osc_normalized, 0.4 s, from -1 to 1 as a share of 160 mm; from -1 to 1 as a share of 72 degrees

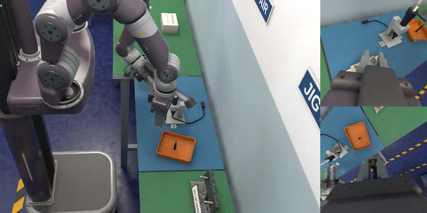R 370 -257 229, 0 0 -100, -43 -90 0, 21. L 417 78 51, 66 -49 -58, -59 -80 0, 28. Base. Camera 216 -978 1077, 14 67 -73, 99 -11 9

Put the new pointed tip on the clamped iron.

[0.000, 0.000, 0.000, 0.000, 0.000, 0.000, 1.00, -0.009, 0.005, -0.052, 0.000, 0.000, 0.000, 0.56, 0.000, 0.000, 0.000]
